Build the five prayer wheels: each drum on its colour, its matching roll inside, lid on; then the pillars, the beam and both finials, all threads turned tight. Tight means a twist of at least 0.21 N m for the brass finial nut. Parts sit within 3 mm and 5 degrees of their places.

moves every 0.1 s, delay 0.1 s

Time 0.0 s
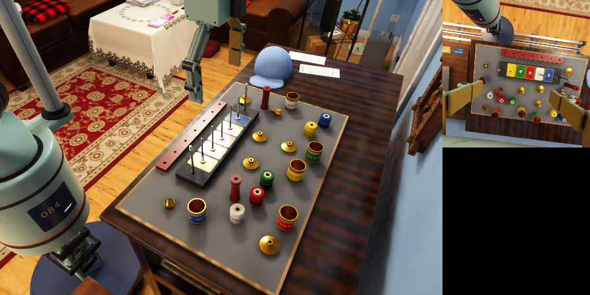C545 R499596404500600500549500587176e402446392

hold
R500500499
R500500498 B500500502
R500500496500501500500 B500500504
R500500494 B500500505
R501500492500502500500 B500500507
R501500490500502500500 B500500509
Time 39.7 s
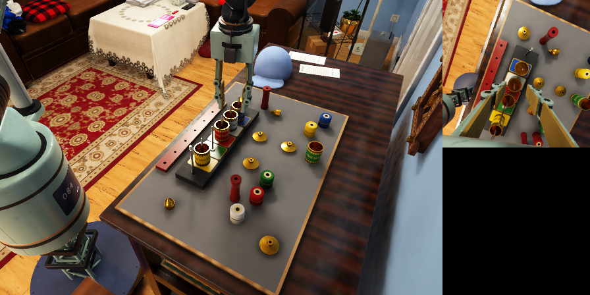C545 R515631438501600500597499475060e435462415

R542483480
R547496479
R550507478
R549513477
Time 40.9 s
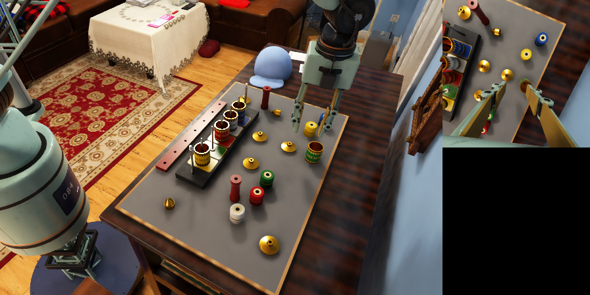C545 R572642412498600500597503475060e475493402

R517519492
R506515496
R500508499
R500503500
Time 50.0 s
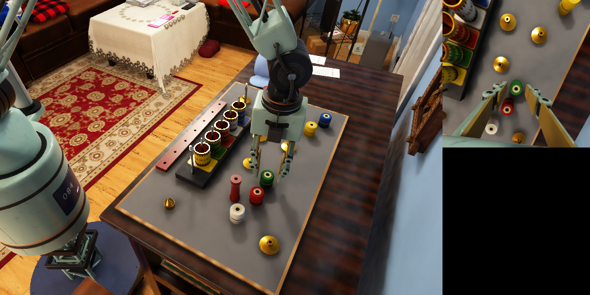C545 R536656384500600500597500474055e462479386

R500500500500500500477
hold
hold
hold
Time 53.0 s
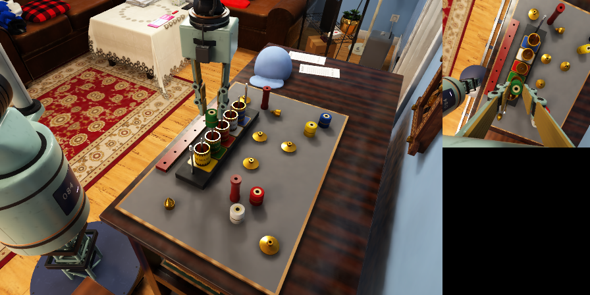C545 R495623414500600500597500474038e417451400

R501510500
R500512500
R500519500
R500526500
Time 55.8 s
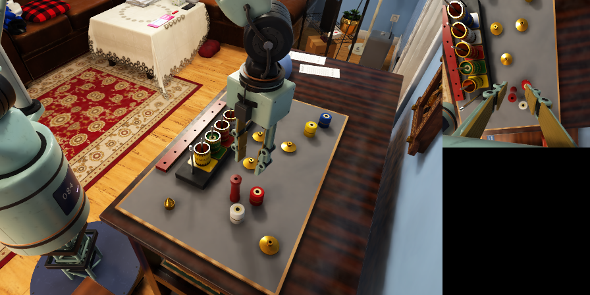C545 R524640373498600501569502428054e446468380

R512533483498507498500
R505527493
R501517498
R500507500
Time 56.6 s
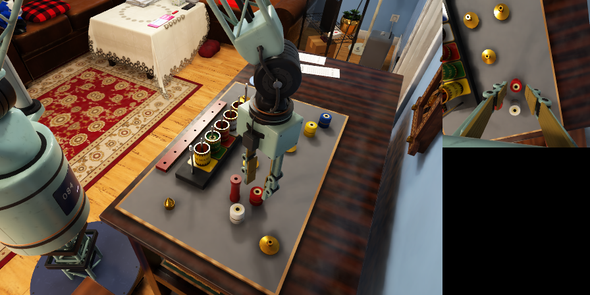C545 R527651369500600500564500424054e454474378

R500507500
R500512500
R500512500
R500508500
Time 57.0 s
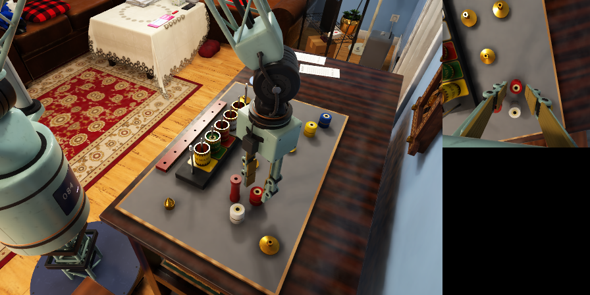C545 R527655369500600500564500424054e457476377

R500503500
hold
hold
R500500500500500500478
hold
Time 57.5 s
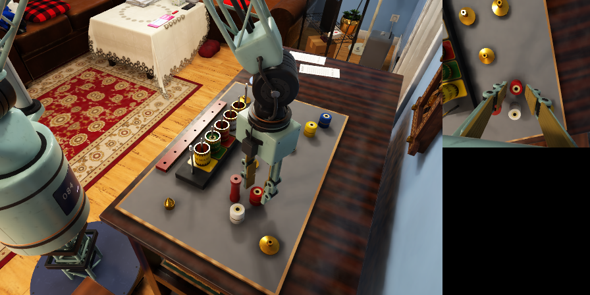C545 R527656369500600500564500424054e458476377

hold
hold
hold
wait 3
R499493502
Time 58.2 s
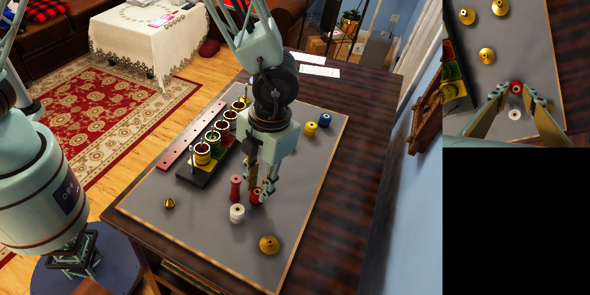C545 R527656369500600500564500424037e458476377

R498485506
R493477517
R488475529500499500500
R483474538500498501500
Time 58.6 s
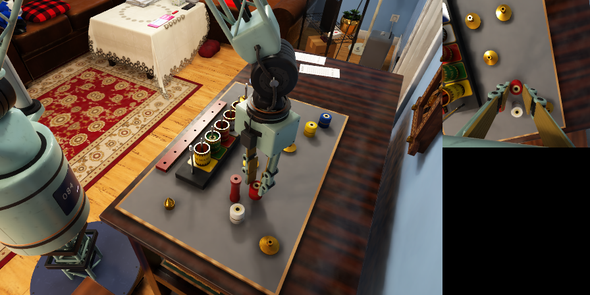C545 R525649374501600500565499424037e450470382

R482474542500497501500
R483475542501497501500
R482475543502498502500
R482476542502498502500
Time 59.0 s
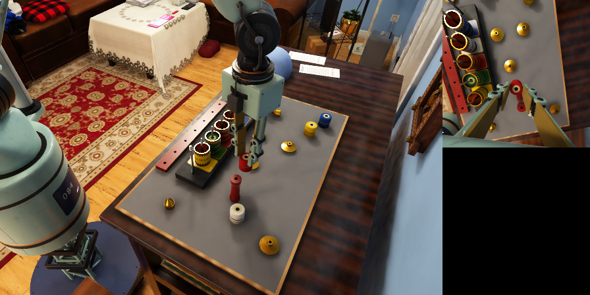C545 R517638392501600498567498426037e439462392

R482476543502497502500
R483476543502497501500
R483476542502497501500
R483477541
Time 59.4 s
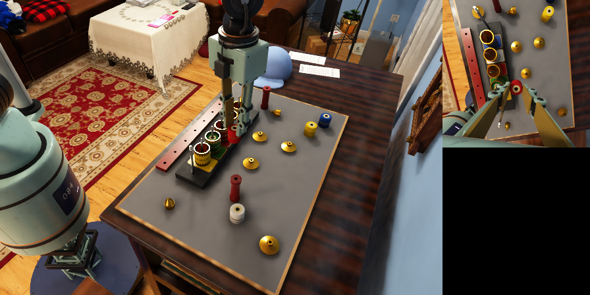C545 R509626412501600499571498429037e427456401

R484480538501498502500
R487488532
R491497524
R496505513502500501500
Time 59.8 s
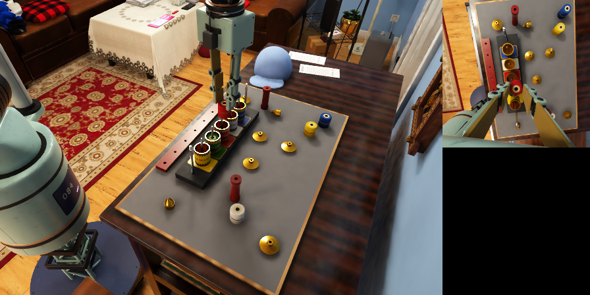C545 R503620426500600498572498431037e420453407

R499509504
hold
hold
R500500500
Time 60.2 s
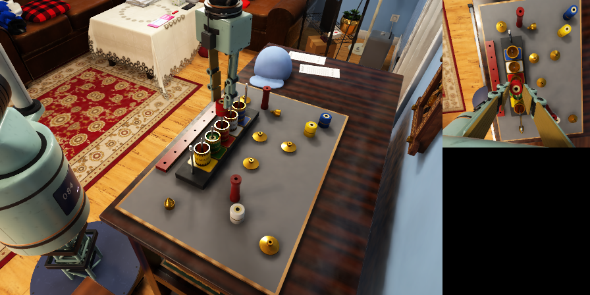C545 R502623427500600500572500431037e422454407

hold
hold
hold
R499503500
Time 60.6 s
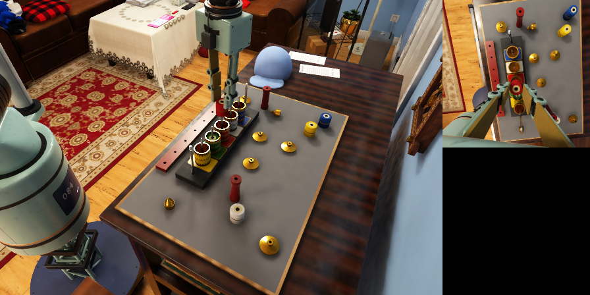C545 R503623427500600500572500431037e422454407

R499507500
R500510500
R500512500
R500519500
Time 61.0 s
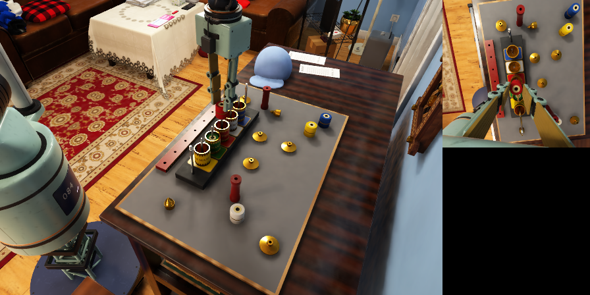C545 R502627427499600500572500431037e425456407

R500525500
R501528500
R500526500
R500522500
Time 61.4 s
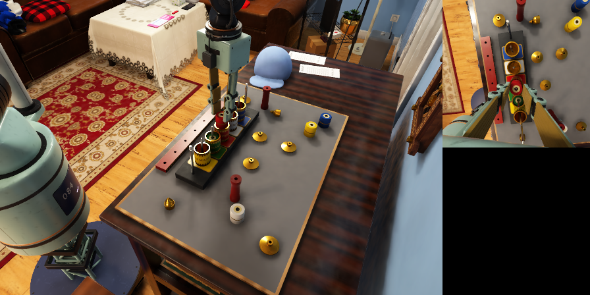C545 R502639427499600500572500431037e433460409

R499518500
R500511500
R500506500500500499513
R500503500
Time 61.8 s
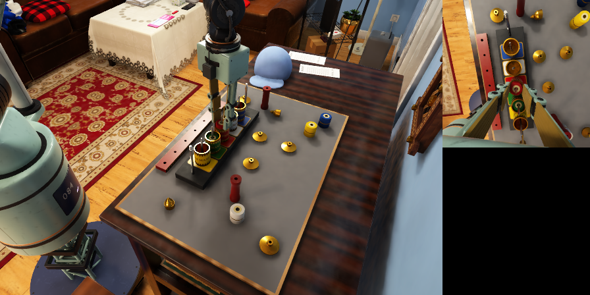C545 R502644427500600500572500431037e437463411

hold
R500500500
hold
hold
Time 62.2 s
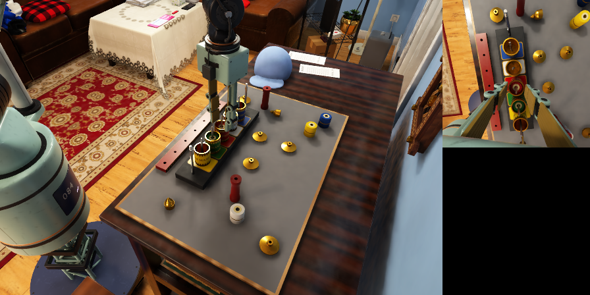C545 R502644427500600500572500431051e437463411

hold
hold
R500491500
R503481501
R511470503
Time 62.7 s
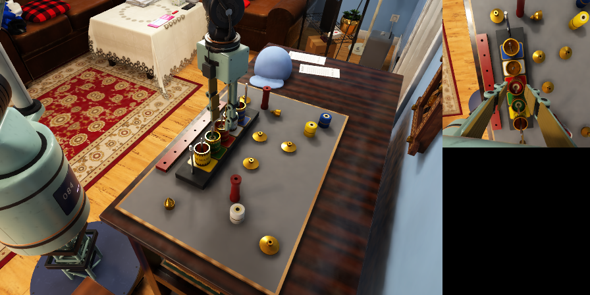C545 R503640427500600500572499431051e434461410

R523465506
R537473510500500501500
R548487513
R555502514
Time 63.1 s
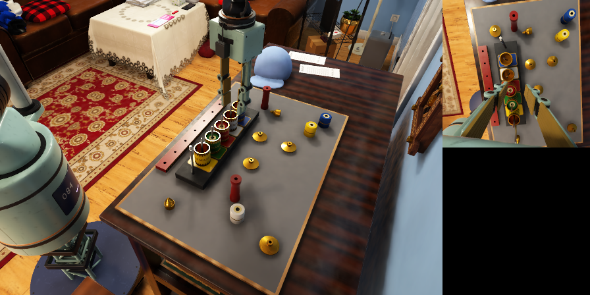C545 R517629431500600500572500431051e436462410

R554508514
R554511514
R555513514
R554513514
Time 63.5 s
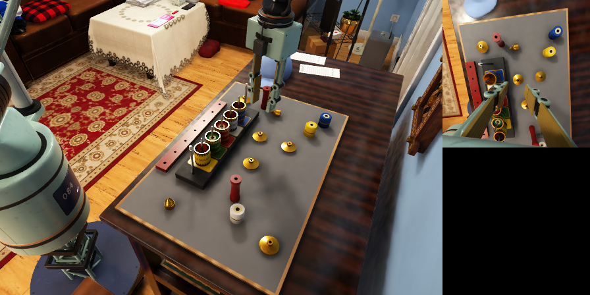C545 R540633437498600499572501431051e453474415

R554514514
R554513515
R554513515
R554513514
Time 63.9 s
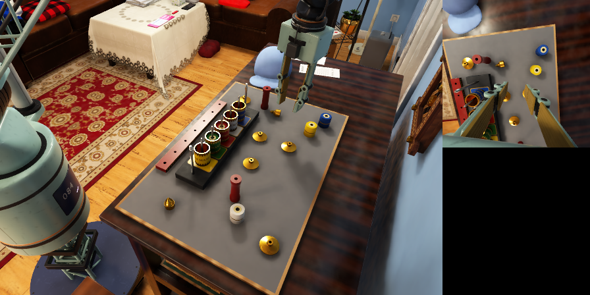C545 R563638443497600499572501431051e468490419

R554514514
R554514514
R553515514
R546518512
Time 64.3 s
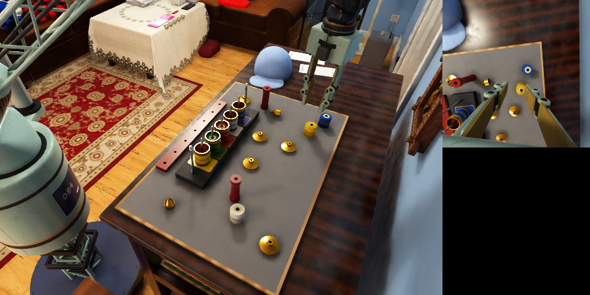C545 R586643449497600499572501431051e484509423

R536521509
R520519505
R508515502
R501508501
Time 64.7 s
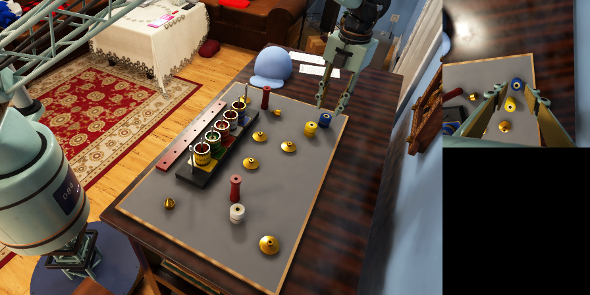C545 R595650452498600499572501431051e491522425

hold
hold
hold
R500507500
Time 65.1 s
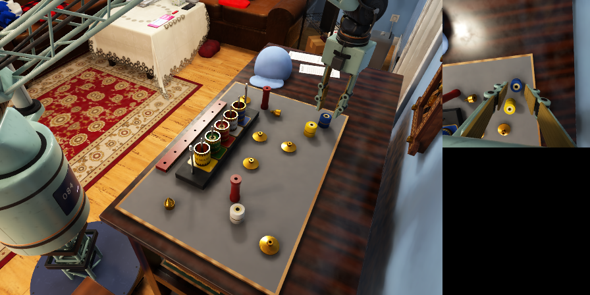C545 R595651452500600500572500431051e490520425

R500512500
R501513500
R500509500
R500504500
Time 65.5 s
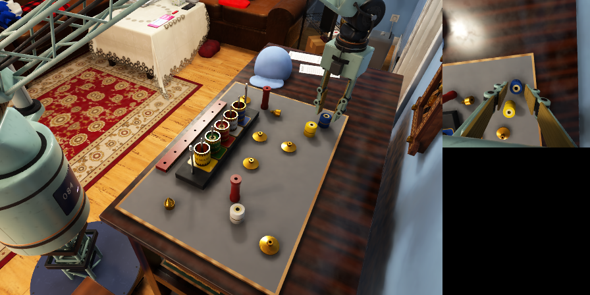C545 R595656452500600500572500431051e491523425

hold
hold
R500500500500500500481
R500500500
hold
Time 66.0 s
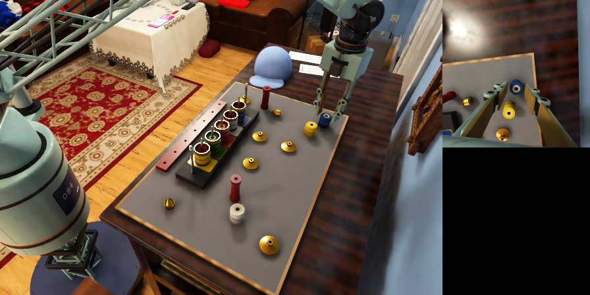C545 R595656452500600500572500431049e491523425

hold
hold
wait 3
R498493500
R493485500
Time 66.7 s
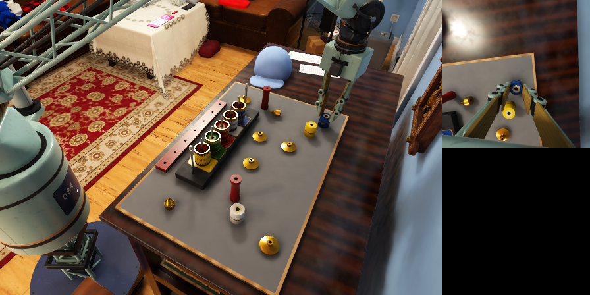C545 R595656452500600500572500431036e491522425

R479477501
R464476501
R455475501
R452476500
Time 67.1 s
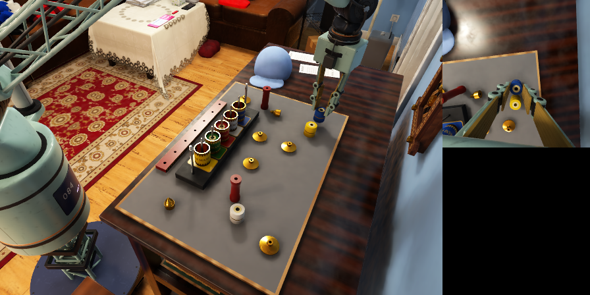C545 R584647452502600500572499431036e480505425

R451479500
R451479501
R451478501
R451478501
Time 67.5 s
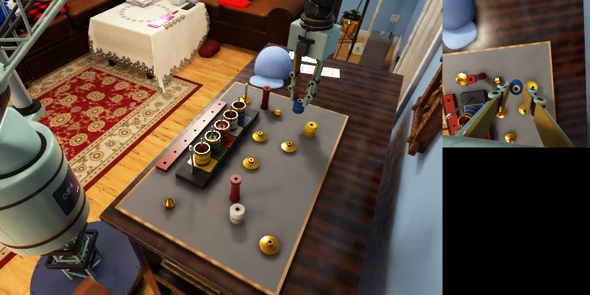C545 R561636453502600500572498431036e464487423

R451478501
R452479501
R451479501
R452479501
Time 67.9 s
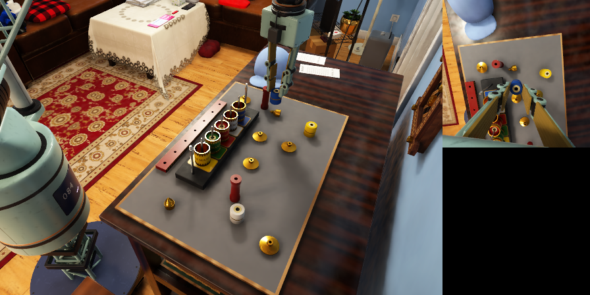C545 R540627453502600500572498431036e448472422

R453480501
R455482501
R463489501
R473498500
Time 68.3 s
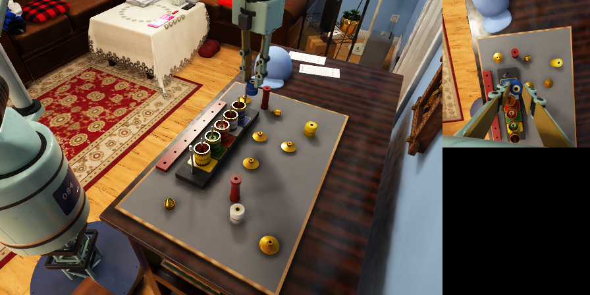C545 R521620453502600500572498431036e433462420

R486507500
R496509500
R500507500
hold
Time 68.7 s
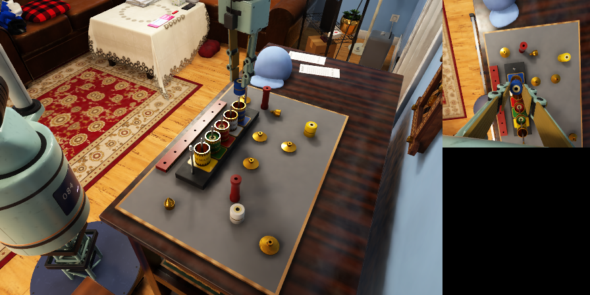C545 R517622453500600500572500431036e433462420

hold
hold
R500503501
R500507501
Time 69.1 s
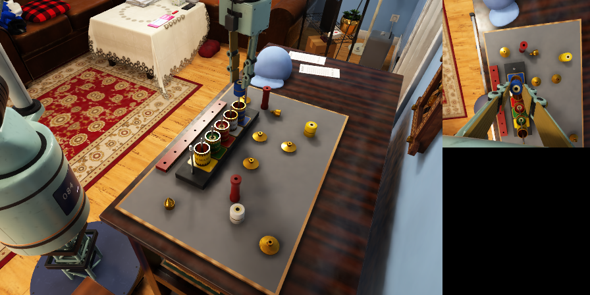C545 R517623453500600500572500431036e433462421

R500510501
R500512500
R500519500
R500525500
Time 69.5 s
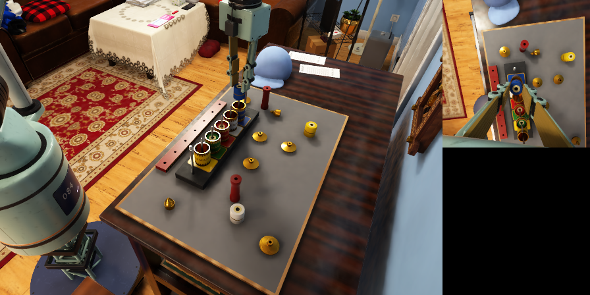C545 R517631453499600500572500431036e436465422

R501528500
R500526500
R500523500
R499518500
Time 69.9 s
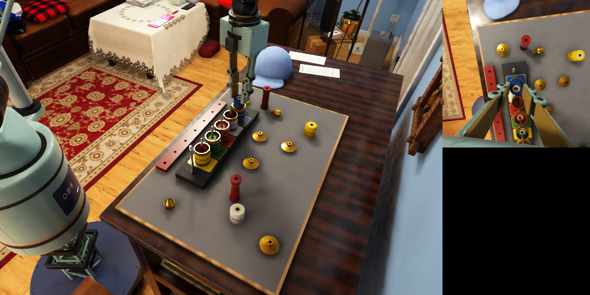C545 R517641453499600500572500431036e443469424

R500511500
R500506500500500499514
hold
R500501500
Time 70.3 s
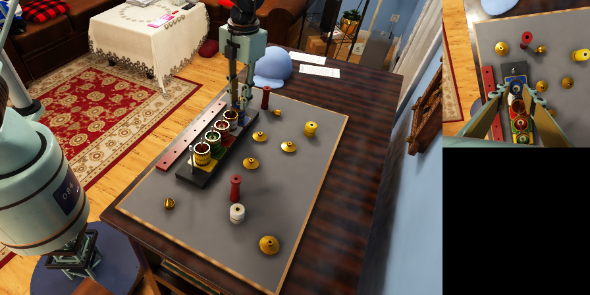C545 R517644453500600500572500431048e444471425

hold
hold
hold
R500492500
R502483499
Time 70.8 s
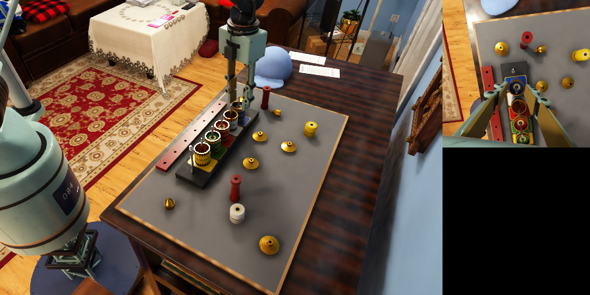C545 R517644453500600500572500431051e444470425

R509472498
R519468496
R532476493500500501500
R544488490
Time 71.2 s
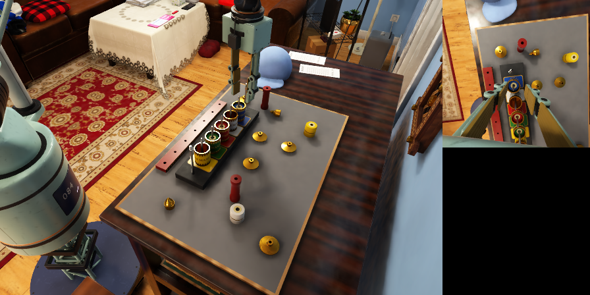C545 R524631452500600500572500431051e442468422

R550503489
R550511489
R550516489
R550518488
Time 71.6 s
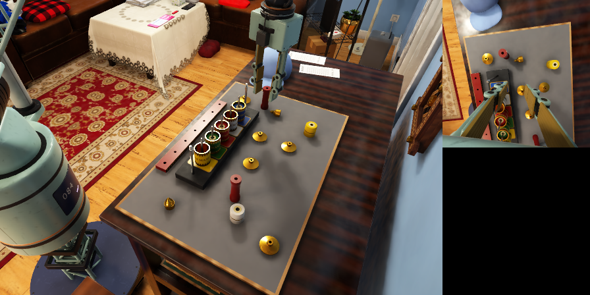C545 R543633448498600500572501431051e456479420

R549518488
R550518489
R550518489
R547519489
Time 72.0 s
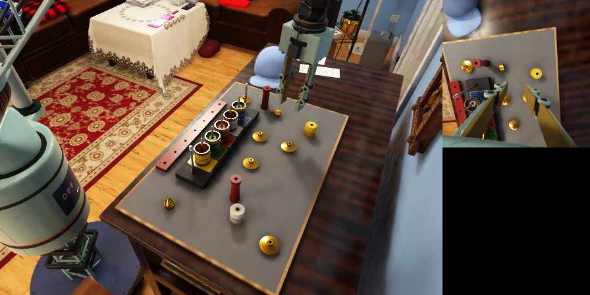C545 R564640443498600500572502431051e472493419

R539521491
R530522494
R516519497
R506514499
